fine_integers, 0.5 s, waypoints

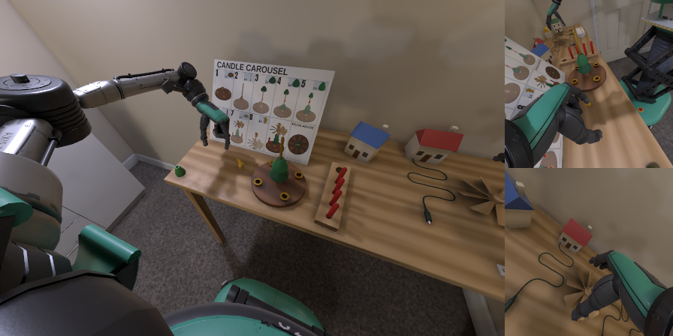R 583 -419 132, 0 0 -100, 100 1 0, 96, tips 15 -12 123, 21 106 124, 4 107 125, -13 107 122, -28 104 102. L 475 328 100, -40 -5 -92, -11 99 0, 41, tips 15 -8 125, 15 -85 125, 6 -44 74, -10 -40 65, -22 -40 59. Base. Head 23 42. Camera 138 33 473, 58 29 -76, 38 -92 -6
58324,-41875,13177,22137,22249,-61,9600,1501,-1227,12299,2110,10569,12423,388,10653,12528,-1274,10698,12157,-2814,10437,10222,47539,32780,10033,1497,-27264,349,4130,1508,-785,12460,1470,-8465,12547,642,-4364,7414,-1014,-4045,6501,-2159,-3987,5861,0,0,0,3989,7372

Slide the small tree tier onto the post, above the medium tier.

58324,-41899,13214,22134,22243,-61,9600,1492,-1200,12307,2113,10562,12425,368,10619,12502,-1279,10715,12153,-2816,10434,10224,38742,44866,6016,2307,-27201,631,4085,1506,-757,12462,1473,-8485,12548,644,-4347,7376,-1016,-4049,6578,-2143,-3887,5979,8,8,2,3981,7372
